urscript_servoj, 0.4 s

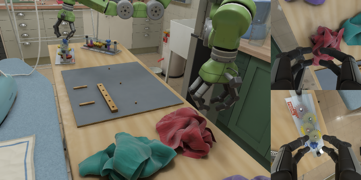R joints 18 31 47 36 46 -123 47, 671 -374 115, 25 -2 -97, 90 -36 24, 35, tips 18 -26 147, 18 26 147, -18 25 147, -18 -26 147. L joints 49 -4 89 33 110 160 -138, 378 534 125, 0 0 -100, 95 -32 0, 17, tips 18 16 131, 18 -16 131, -18 -16 130, -18 16 130. Torso joints 691. Base. Camera 787 893 454, -37 -79 -49, -91 40 4
servoj([0.3180, 0.5367, 0.8157, 0.6278, 0.8063, -2.1426, 0.8172]) # right
rq_move(184) # right
set_thumb([0.018, -0.026, 0.147]) # right
set_index([0.018, 0.026, 0.147]) # right
set_middle([-0.018, 0.025, 0.147]) # right
set_ring([-0.018, -0.026, 0.147]) # right
servoj([0.8508, -0.0714, 1.5493, 0.5695, 1.9156, 2.7877, -2.4017]) # left
rq_move(221) # left
set_thumb([0.018, 0.016, 0.131]) # left
set_index([0.018, -0.016, 0.131]) # left
set_middle([-0.018, -0.016, 0.130]) # left
set_ring([-0.018, 0.016, 0.130]) # left
set_torso([0.691])
set_base([0.000, 0.000, 0.0000])

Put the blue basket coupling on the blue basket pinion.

servoj([0.3179, 0.5318, 0.8010, 0.6327, 0.7928, -2.1199, 0.8051]) # right
set_thumb([0.018, -0.025, 0.146]) # right
